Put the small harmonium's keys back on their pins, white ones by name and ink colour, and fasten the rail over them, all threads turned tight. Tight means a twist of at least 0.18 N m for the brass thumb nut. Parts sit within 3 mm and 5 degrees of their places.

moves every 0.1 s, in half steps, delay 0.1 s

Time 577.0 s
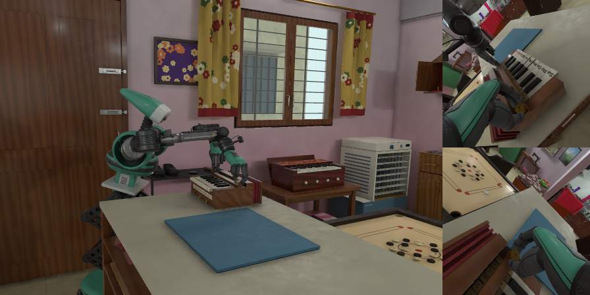C508 R521586629500600501557501418017t516530624i523562625m506563625r490540559l479540553e423543618 L492586690501600500484500599016t514471624i525438626m507440625r490460559l479461554e468549794

R499496498498618501500 L497500504501610502500m499507497r500499498l500499498
R497496499499618503500e589494586 L495502504501610502500e492506402
R498498501499586503500t502514496i500496499r500501499l500501499 L495502504500580504500
R497496504 L495500504501538502500t503488497r499499499l500499499e492488460
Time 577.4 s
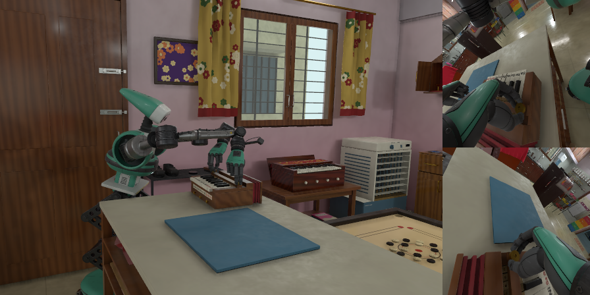C508 R521586628501600500478501402017t515530624i523561625m506563625r490541557l478541551e441540633 L492586690501600499557500582016t514471624i524438626m506440625r491459557l479460552e468556780

hold
R497496504500502500500r500501499
L498500505m500506498r500498499
hold
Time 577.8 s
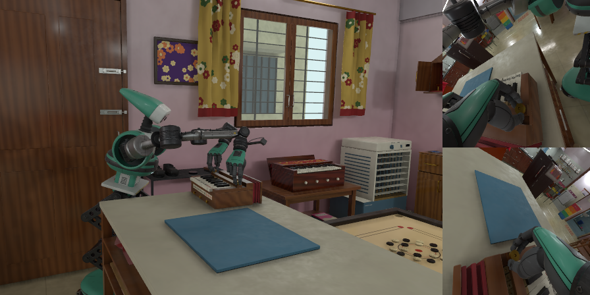C508 R521586628501600500470500405017t516530624i524562625m506563625r490543556l478542551e444541637 L492586689501600499564500577017t514471624i524439626m506440625r490457556l478459551e467555775

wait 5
R497494504t500509498i499497499m500495498 Lt502491498i499508498m500504499
R497494504500492500500t500502500i500499500m500499500 L498498505501492502500t501498500i500502500m500501500e502492510
R497494504500452500500t500499500i500501500m500501500 L500498504501454502500t500501500i500499500m500499500e509486551
R497494504500410500500t500498500i500501500 L501498506503414501500t500501500i499499500m500499500
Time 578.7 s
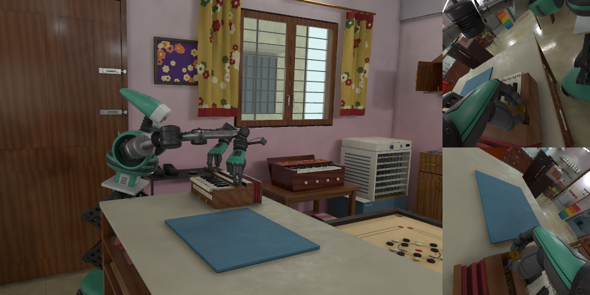C508 R521586629500600500472500404019t516530624i524563625m506564626r490543556l478542551e444540636 L492586689501600499563501578018t514472624i524438627m506440626r490457556l478459551e467554776

R497496504500392500500t500498500i500501500m500502500e419502426 L498498505501394502500t500502499i499498499m500498499
R498498501500390500500t500498500i500501500m500502500 L499500503498392501500t500503500i499498499m500499499
R498500501502390499500t500497499i500502499m500504499 L501500502498394501500t500505500i500493499m500495499r500501502l500501502
R498502501502392499500 L500500500498396501500t501503500i500493499m500494499r500504504l501503503e477416522
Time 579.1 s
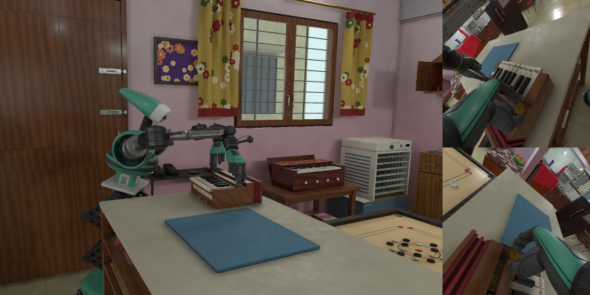C508 R521585629500600500541500409024t516527624i524566626m506567626r490543556l478542551e429541623 L492586690501600500501500600024t514474624i524435626m506435626r490457556l478459551e467547792

R500500500502394499500t500498500m500501500 L497498499498398501500t501500500m500495500r500501505l501501505
R497500499500394500500r500498503l500499501 L497496499498398501500i500500499m500499500r500501503l500501503e464414471
R496502497500396500500t499500501i500501501r500498506l501498505e465526481 L500500500498400501500i500502500r500499504l500500502
R500502496502398499500t499500500r500499505l500499504 L502500499499402498500l500500502
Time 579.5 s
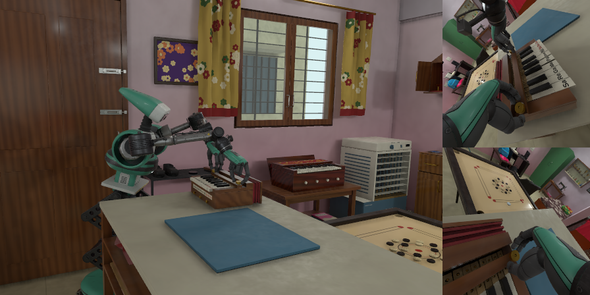C508 R520585629499600500594500465028t516525624i524567625m506569625r490542556l478541551e416548614 L492586690500600500433500574031t515476624i524429625m506430625r490459561l479461556e461530792

R503498496504398500500l500499503 L500498500500402500500r500500503
R501500497503396501500m500501500r500500502l500500502 L498498501498400501500l501500502e486498418
R499500498503394501500t500503500i499496500m501497500r500499505l501499505 L499500498498398501500t500498500i500502500m500502500r500501503l501500502e506542415
R500502500502390499500t500504500i499494500m501495500 L499502498500394500500t500496500i500505500m500504500r500501502e516576411
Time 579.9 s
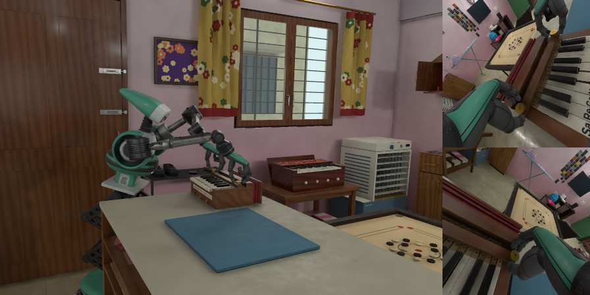C508 R520585629499600500593501538029t515525624i524568626m506569625r490541562l478540556e416550613 L492586690500600499401500513030t515476624i524431625m506431625r490459564l478461558e456523778

R503502501502394499500t500504500i500494500m500495500 L498504501501398502500m500504500l500500501
R501502502502430499500t500504500i500494500m500499500 L496504502501434502500t500501500i500505500m500504500
R499500503500480500500t500501500i500498500m500499500 L496500502501480502500i500505500m500504500
R497498499498542501500t500507498i499497498m500497498r500501498l500500498 L496500502501538502500i500505500m500504500
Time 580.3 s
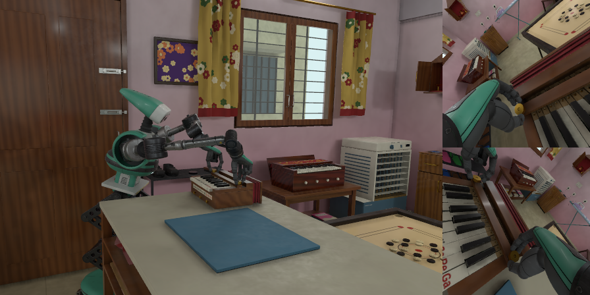C508 R521586629500600501548499588021t515527624i524562626m506564625r490540566l479539560e432551621 L492586690501600499413500450024t514474624i524436625m506435625r490460566l479461559e457534762

R498498501498588501500t500510497i499496498m500495498r500500497l501500497e417498451 L498500501501584502500i500505500m500504500
R498498501499606498500t501507498r500500497 L498500501503602501500i500500499m500504500e526492592
R499498503499606498500t502508498r500500497l501501497 L497500499500600500500t501499500i500502499m500499500
R501498502499604498500t502509498i499495498m499494498r500500497 L497500499500596500500t501493499i499506498m500501499r500500499l500500499
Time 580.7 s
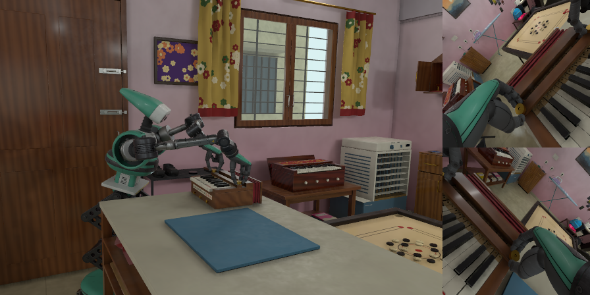C508 R520586629499600500588501547019t514529624i524562625m507564625r490540563l479539557e417551613 L492587691500600500400500504021t515475624i524437626m506440625r490460566l479461560e462533779

R499498503499602498500t503511497i499494498r500500497l500500498e477488493 L497498499500596500500t501488498i498509498m500504498r500500497l501500497e516526576
R498498501499604498500t503512497m500493497r500500497l500500498 L498498501500598500500t501487497i498510498m500506498
R498498501499608498500l500500498 L496498502500600500500i498509497r500500497l501499497
R499498503497612499500t502510497i499493498r500501497l500501498e543466526 L496500502501604502500i498510497r500500497
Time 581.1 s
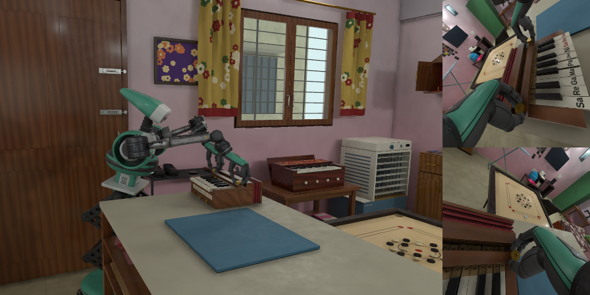C508 R521586629499600501599501484018t515530624i524562625m506564625r491540560l479540554e414549613 L492587690500600500421500561017t515472624i524438626m506440625r490460564l479461557e465538790

R499496503498614501500l500501498 L498500501501606502500m500506497r500500497l500500498
R498496501498614501500 L496500502501606502500r500500497l500500498
R498496501498616501500r499501499l500501499e582466561 L497500504501608502500e509554463
R498496501498618501500 L497500504501610502500r500499497l500499498
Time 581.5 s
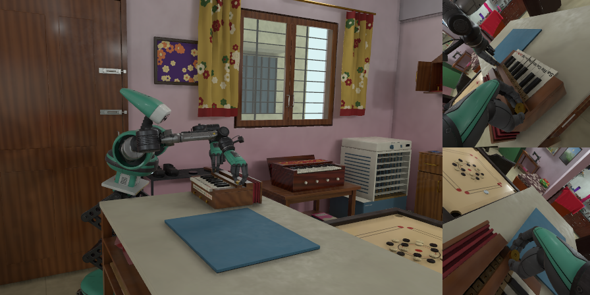C508 R521586629500600501557501418018t515531624i524562625m507564625r491541557l479541552e425542620 L492587690501600500484500599017t515471624i524438626m506439625r490460560l479460554e468551794

R498496501496618502500 L497500504501612502500
R497496504496602502500t501507499i499495499m500496499e577500579 L495500504501598502500t500493498i499507498m500504498r500500499e489494406
R497494504498560501500t500502500i500499500m500499500 L495498504501558502500t500499500i500502500m500501500r500501501l500501501
R497492504498506501500t500499500i500501500m500501500 L497496504503508501500t500501500i500499500m500499500e495480494
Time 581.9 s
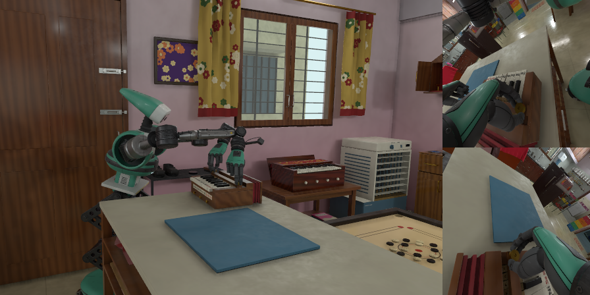C508 R521586629500600501479501402018t516530624i524562625m507564625r490542557l478541551e442540635 L492587690500600499557501582017t515471624i524438626m506439625r491459558l479459552e467556778

R496494502500446500500i500501500m500501500 L498496505503450501500t500501500i500498500m500498500r500500501
R496496502500404500500t500498499i500502499m500502499 L498498505502410499500t500502500i499498500m500498500e509478593
R497496504499388498500t500497500i500502500m500502500 L497498504500394500500t500503500i499498500m500498500
R499498503502388499500i500502500m500502500e417514431 L498498501498392501500t500504500i499495499m500495499r500500502l500500502e489442571
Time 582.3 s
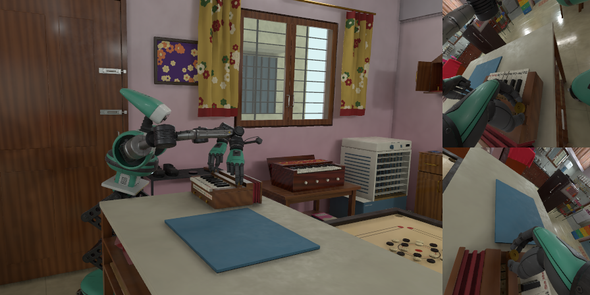C508 R521586629499600500516500401023t516528623i525565625m507567625r490542557l478541551e433540626 L492586690501600500526499597023t515473624i524434627m506435626r491460559l478460553e468550790

R500500500502390499500t500499500i499501500 L500500500498394501500t500502500m500495499l500500503
R500500500502392499500 L500498500498396501500t500500501i500497499r500500502l500500503
R497502499502392499500r500500501l500500501 L497500499498398501500m500499501r500500502l500500503e467410487
R497500499502392499500t500499501i500502500r500498503l500500503 L499498498497400499500t500499500i500501500
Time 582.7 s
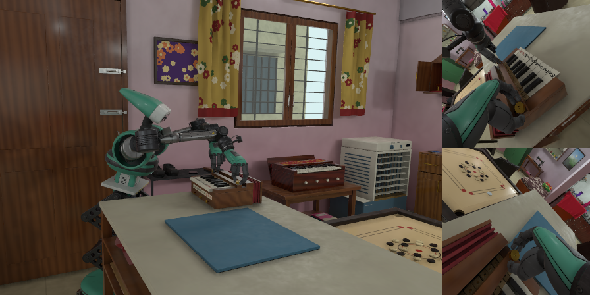C508 R521585629499600500575501434026t516527624i524567625m507568625r490542557l478541551e421544617 L492586691500600500460500592031t515476624i524430626m506430625r491460561l478461556e465539795

R499500498501394497500 L500498500499400498500r500500502
R501500497501398497500r500499503 L500500500500402500500r500500502l501500501e466448428
R501500497502398499500l500500501e508506503 L500500500498402501500l501500501
R501498497502398499500t499499500r500500502l500500502 L500498500498402501500r499500502e490506423
